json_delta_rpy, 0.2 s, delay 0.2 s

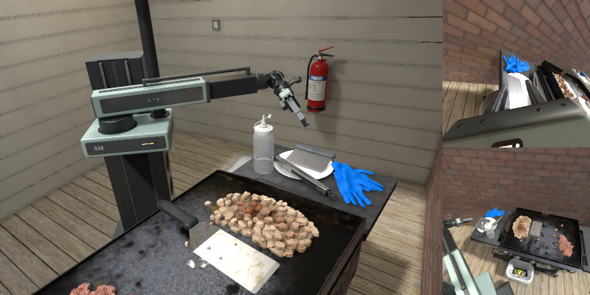R 147 772 91, 85 26 -45, 52 -50 69, 47. Camera 1277 371 598, -88 4 -47, 8 99 -6

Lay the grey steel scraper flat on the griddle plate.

{"arm": {"position": {"x": -0.3, "y": 0.3, "z": -18.6}}}
